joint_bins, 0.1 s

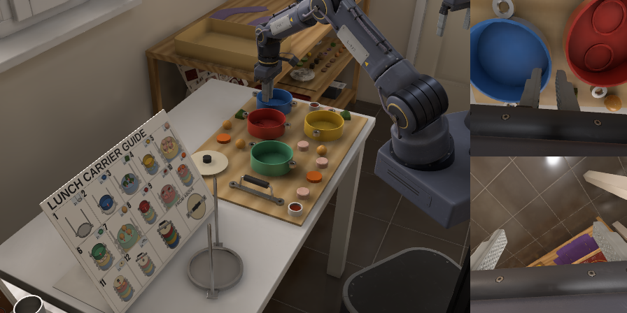R joints -12 9 -20 103 -18 67 0, 403 -306 278, 0 0 -100, 0 100 0, 110. L joints -1 57 -17 64 -7 57 27, 609 278 87, 0 0 -100, -51 86 0, 18. Torso joints 505. Base. Camera -680 1099 918, 72 -39 -58, -48 -88 -1

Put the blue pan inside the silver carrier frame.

128 128 128 128 128 128 128 255 128 129 128 127 128 128 128 41 128 128 128 128
